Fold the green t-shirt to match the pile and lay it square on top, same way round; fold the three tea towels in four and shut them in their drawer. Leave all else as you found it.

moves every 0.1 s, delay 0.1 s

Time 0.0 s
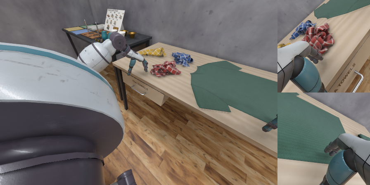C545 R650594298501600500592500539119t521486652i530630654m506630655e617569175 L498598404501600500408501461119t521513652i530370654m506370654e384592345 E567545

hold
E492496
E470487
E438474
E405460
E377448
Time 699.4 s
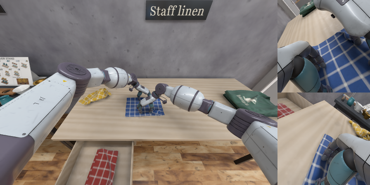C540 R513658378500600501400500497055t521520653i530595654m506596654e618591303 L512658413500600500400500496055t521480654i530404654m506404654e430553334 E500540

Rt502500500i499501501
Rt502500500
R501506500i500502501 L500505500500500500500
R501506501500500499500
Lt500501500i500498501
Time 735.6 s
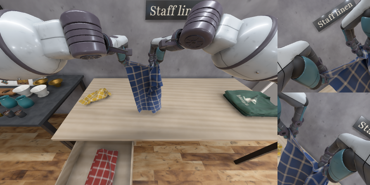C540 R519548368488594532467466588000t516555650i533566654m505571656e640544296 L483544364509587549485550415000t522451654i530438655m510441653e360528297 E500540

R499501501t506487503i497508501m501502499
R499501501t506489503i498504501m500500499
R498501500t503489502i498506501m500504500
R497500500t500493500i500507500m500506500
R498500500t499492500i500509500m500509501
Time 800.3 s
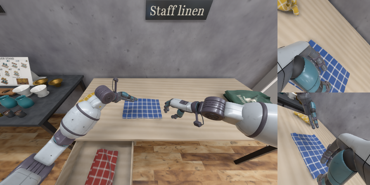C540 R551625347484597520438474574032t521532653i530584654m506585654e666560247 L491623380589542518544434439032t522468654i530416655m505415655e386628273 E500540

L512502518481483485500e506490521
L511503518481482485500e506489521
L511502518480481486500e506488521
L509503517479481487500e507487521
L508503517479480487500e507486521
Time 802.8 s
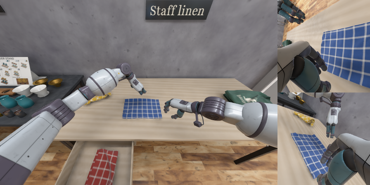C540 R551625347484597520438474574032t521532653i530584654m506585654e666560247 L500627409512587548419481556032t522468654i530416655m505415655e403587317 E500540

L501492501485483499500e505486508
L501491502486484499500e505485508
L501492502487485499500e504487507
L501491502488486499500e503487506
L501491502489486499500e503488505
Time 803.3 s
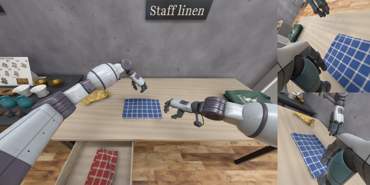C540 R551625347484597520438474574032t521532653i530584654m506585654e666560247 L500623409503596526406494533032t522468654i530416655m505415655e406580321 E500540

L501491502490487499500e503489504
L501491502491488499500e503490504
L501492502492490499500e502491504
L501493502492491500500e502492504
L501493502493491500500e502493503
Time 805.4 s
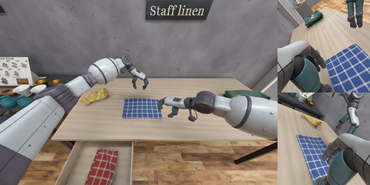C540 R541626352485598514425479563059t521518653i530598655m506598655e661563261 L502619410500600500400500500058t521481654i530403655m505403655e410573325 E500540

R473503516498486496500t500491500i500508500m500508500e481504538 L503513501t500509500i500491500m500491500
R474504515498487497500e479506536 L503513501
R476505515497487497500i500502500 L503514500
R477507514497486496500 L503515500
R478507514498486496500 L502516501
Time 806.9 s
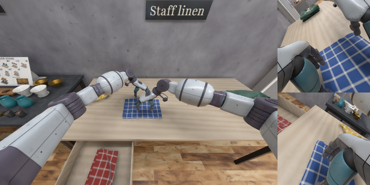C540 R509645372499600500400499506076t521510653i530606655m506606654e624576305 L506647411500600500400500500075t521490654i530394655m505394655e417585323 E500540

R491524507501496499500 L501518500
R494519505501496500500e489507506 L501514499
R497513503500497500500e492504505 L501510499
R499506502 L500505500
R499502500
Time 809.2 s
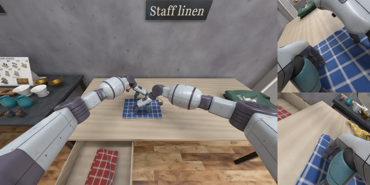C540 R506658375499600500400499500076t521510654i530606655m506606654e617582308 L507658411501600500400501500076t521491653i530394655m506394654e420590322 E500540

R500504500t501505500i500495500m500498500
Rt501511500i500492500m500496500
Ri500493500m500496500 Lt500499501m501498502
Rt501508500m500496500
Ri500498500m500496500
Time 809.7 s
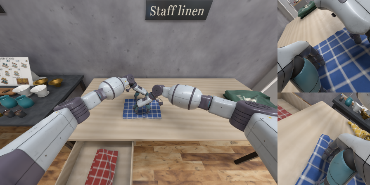C540 R506658375499600500400499500064t521516654i530598655m506602654e617582308 L507658411501600501400501500076t521491653i530394655m506395655e420590322 E500540

Rm500496500 Lm500497501
Rt500502500
Rm500497500
Ri500499500
Lm500496501
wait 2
Rt500501500 L500505500500500501500
R501505500500500500500 L499506500500500499500
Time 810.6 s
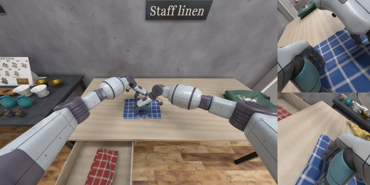C540 R506658375499600500400499500061t521516654i530597655m506598654e617582308 L507658411501600501400501500076t521490654i530394655m506394655e420590322 E500540

R500505500500500499500 L499506500499500499500t501500499m500496500
R500506501
hold
L500505500
Lm499499501
Lt501499501
hold
Lm500499500
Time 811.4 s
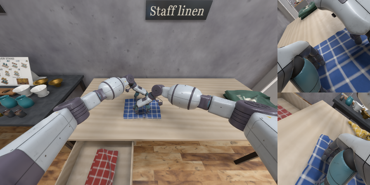C540 R506658375500600501400500500060t521516654i530596655m506598654e617582308 L507658411502600501400502500076t521490653i530394655m505393655e420590322 E500540

hold
hold
L500506500
Lm500500501
L500506500500500501500t502499500m500500501
Lm501500500
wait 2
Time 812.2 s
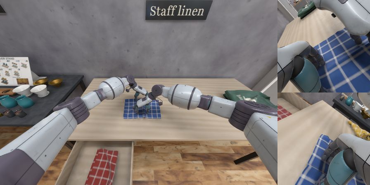C540 R506658375500600501400500500060t521516654i530596655m506598654e617582308 L507658411501600501400501500076t522490653i530394655m506393654e420590322 E500540

hold
L499506500m500500501
L499506500499500500500
Lt500500501
hold
Lm500501500
Lt500501500
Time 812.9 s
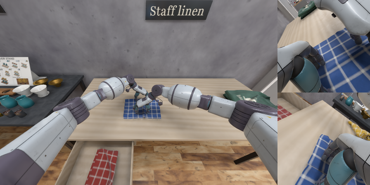C540 R506658375500600501400500500060t521516654i530596655m506598654e617582308 L507658411501600501400501500075t522490654i530394655m506393655e420590322 E500540

Rt500506499i500498500m500498500 Lt500499499i500503500m500503500
Rt501513499i500493500m500495500
Rt501520497i500488498m500493499 Lt500501500i500501500m500501500
R501505500t501515498m500493499 Lt500485500i500509500m500506500
Rt500507499i500494499m500494500 L499505500t501471497i500518498m500511499
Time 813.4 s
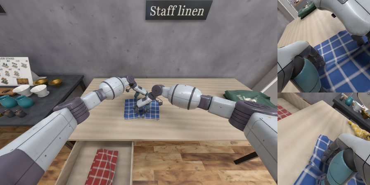C540 R506658375500600501400500500036t522533651i530586653m506591653e617582308 L507658411501600501400501500072t522489653i530398655m506395654e420590322 E500540

Rt500500501i500499501 Lt502466495i499521497m500513498
R501505501t500497501 Li500515497m500512498
Rm500498501 Lt500493499i500507499m500509500
Rt500496501i500501501m500499501 Lt499502501i500502501m500504501
Rt500493501i500505501m500503501 L499503501t499512503i500493502m500497502
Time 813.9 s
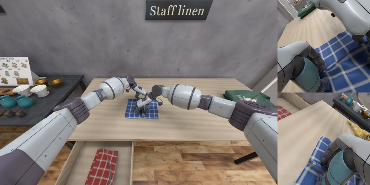C540 R506658375500600501400500500033t522532652i530584654m506587654e617582308 L507658411501600501400501500023t523459650i530419652m506412653e420590322 E500540

Rt500490501i500509501m500507501 L499504501t499521503i500485502m500490502
Rt500490501i500510501m500508501 Lt499522503i500483502m500489502
Rt500491501i500510500m500508501 Lt499520502i500486501m500490501
Rt500493501i500508500 Lt499515501i500491500m500492501
Rt500494501i500506500m500505501 Lt500511500i500497500
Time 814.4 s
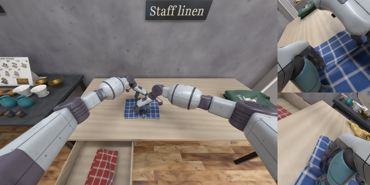C540 R506658375500600501400500500052t521523653i530595654m506594654e617582308 L507658411501600501400501500063t521483654i530399655m506401654e420590322 E500540

Rt500494500 Li500501500
R501506500t500497500i500499500m499501501 Lt500495500i500504500m500503501
Rt501507499i500497500m500499500 Li500505500m500504500
R501505500t502520497i500490499m500495499 Li500505500m500505500
Rt503531493i500483497m500491498 Lt500495500
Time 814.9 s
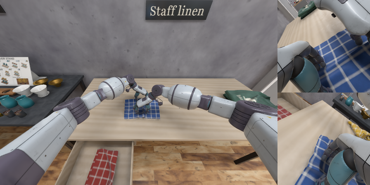C540 R506658375500600501400500500046t522527652i530594654m506594654e617582308 L507658411501600501400501500061t521485654i530403655m506403654e420590322 E500540

Rt502529493i500482496m500490498
R501505501t501514497i500489498m500493499 L500505500
Rt499499502i500498501m500496501 Lt501494499i500504499
R501504500t499492504i500502502 Lt501481497i500513498m500506499
R501505500t499492504 L499505500t502469494i500521496m500511498
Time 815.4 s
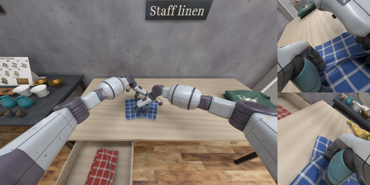C540 R506658375500600501400500500013t522547649i530578653m506584652e617582308 L507658411501600501400501500049t522477653i530409654m506406654e420590322 E500540

R501506500t500494502i500503501m500498501 L499505500m500511498
Rt500494501i500504501m500500501 Lt501486497i500510498m500509499
Rt500489502i500507501m500503501 L499504501t500501502i500503501m500505501
Rt499484503i500510502m500507502 L499504501t499507503i500499502
Rt499484502i500510501m500508501 L499505500t499507503
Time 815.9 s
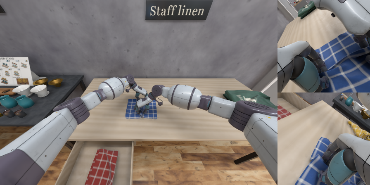C540 R506658375500600501400500500025t522538652i530583654m506584653e617582308 L507659411501600501400501500014t523456650i530425652m506419653e420591322 E500540

R501506500t500484501i500509501m500508501 L499506501t499505502i500499501m500502501
Rt500486501i500507501m500506501 Lt499506502i500499501
R501506500t501489501m500505501
Rt501492501i501505501 Lm500501501
Rt500503501i500498501m500498501 Lt499506502i500498501m500500501
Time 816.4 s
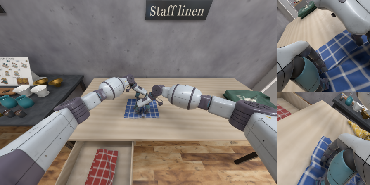C540 R506658375500600501400500500049t521522653i530591655m506592654e617582308 L507658411501600501400501500016t522459651i530424653m506421653e420590322 E500540

R500506500t501509499i500496499m500498500 L498506501t499509502i500494501m500496501
Rt502524495i500486497m500494498 Lt499511502i500490501m500492501
R501506500t504537490i500477494m500489497 Lt499512501i500489500m500491500
Rt503532490m500489497 L498506500t499512501i500491500m500492500
Rt501514496m500493500 Lt500511501i500493500m499494501
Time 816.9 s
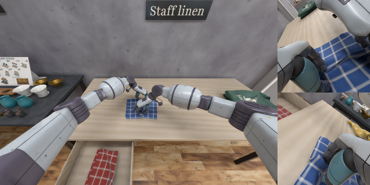C540 R506658375500600501400500500005t523552647i530573651m506581651e617582308 L507658411501600501400501500033t521467652i530413654m506413654e420590322 E500540

Rt500502501i500496500 Lt500511501
R500504500t500496503i500499501m500500502 L499505500i500497501
R500505500t500494503i500501501 Lt500508501m500498501
R500506500t500494502i500501501m500500501 Lt500496500i500502500m501500500
Rt499494502i500502502m500500502 Lt501484497i500508498m501504499
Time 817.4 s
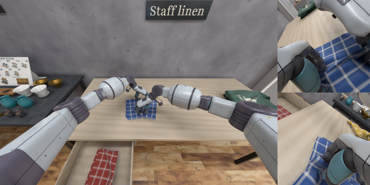C540 R506658375500600501400500500007t522548650i530572652m506578652e617582308 L507658411501600501400501500044t522475653i530409655m506411654e420590322 E500540

Rt499494502i500504502m500501502 Lt502475495i500513497m500507498
Rt500494502i500505502m500502502 Lt503468490i500519495m500510497
R502506500t500492502i500508502m500505502 L500505501t503471489i500519494m500511497
Rt500488502i500511502m500507502 L499505501t501484495i500512497m500508499
R501506500t499488501i500511501m500507501 Lt500494499i500507499m500504501
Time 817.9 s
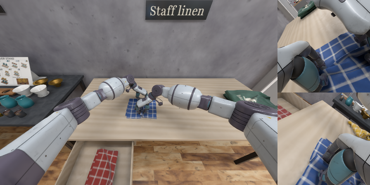C540 R506658375500600501400500500017t522540652i530576654m506579654e617582308 L507659411501600501400501500003t524446647i530424651m506422651e420591322 E500540

R500506500t499489501i500510501m500506501 Lt499499501i499504500m500502501
R500506500t500491501i500508501m500506501 L499506500t499503502i500502500m500501501
Rt500493501i501507501 Lt498505503i500500501
Rt500494501m499504501 Lt499506503i500499501m500499502
Rt500502501i500499501m500498501 Lt499505502i500498501
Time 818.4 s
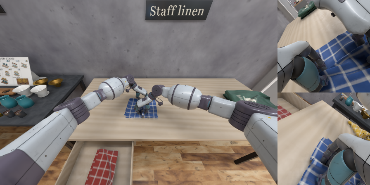C540 R506658375500600501400500500035t521530653i530585654m506585654e617582308 L507659411502600501400502500007t522452651i530425653m506424653e420591322 E500540

R501506500t501507499i500497500m500499500 Lt499508501i500496501m500497501
R501506500t502522495i500487497m500494498 L499506501t499512502i500495501m500496501
R501506500t504536488i500478493m500488496 Lt499512503i500494502m500495502
Rt504532488i499479493m500488497 Lt499511503
Rt502516493i499488496 L499506500t499511502i500495502m500496502
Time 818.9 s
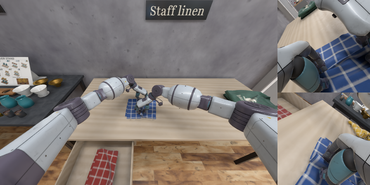C540 R506658375500600500400500500001t523552648i530572651m506575651e617582308 L507658411501600501400501500019t522460652i530421654m506421654e420590322 E500540

Rt501510497i499492498m500497500 L498506500t499510501m500496501
R500505501t501504499i500495499m500499501 L498506500t499509501i500496501
Rt500499501i500498500m500500501 Lt500507501
Rt500497502i500499501m500501501
Rt500496502i500500501 Lt500497500i500503500m500503500
Rt500494502i500502501m500503501 L499506500t501492498i500506498m500502499
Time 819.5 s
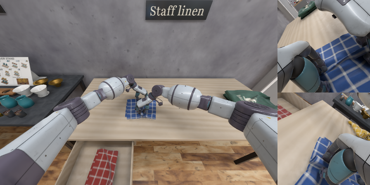C540 R506658375500600500400500500003t522550650i529572653m506574652e617582308 L507658411501600501400501500029t521468653i530418655m506418655e420590322 E500540

Rt499490503i500505502m500504502 Lt502477494i500515496m500507498
Rt499490503i500506502 Lt504464487i500522492m500511496
Rt499494502i500502502m500500502 Lt504468487i500520492m500510496
Rt500505499i500497499m500499500 L499504501t503475489i499518493m500508497
R501506500t502516495i500490497m500496499 Lt503475489
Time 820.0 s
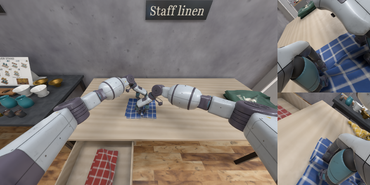C540 R506658375500600501400500500009t522545652i529573654m506575654e617582308 L507659411501600501400501500002t523451649i530429652m506427651e420590322 E500540

Rt502521493i500488496m500494498 L500505501t503474488i499520492m501508498
R501505500t501513495i500492497m500496499 L500506501t503474489
Rt501510497i500494498m500498500 Lt503477490i501519493
Rt502519492i500488495m500495498 Lt504473488i501521491m500508497
R501506500t504530486i500480492m501491496 L499506500t503472487i500522491
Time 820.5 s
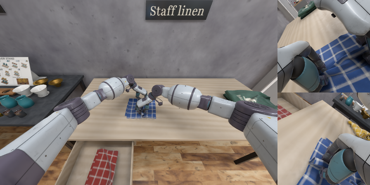C540 R506658375500600501400500500001t522550651i530570653m506572653e617582308 L507658411501600501400501500001t523451650i530429653m507429652e420590322 E500540

Rt504531485i499480491 Lt503471487i498522491m500509497
hold
Ri498479491m500491496 L499505500t503470487i498523491
Li499524490m500509496
Rt505531485 L499506501t504469486
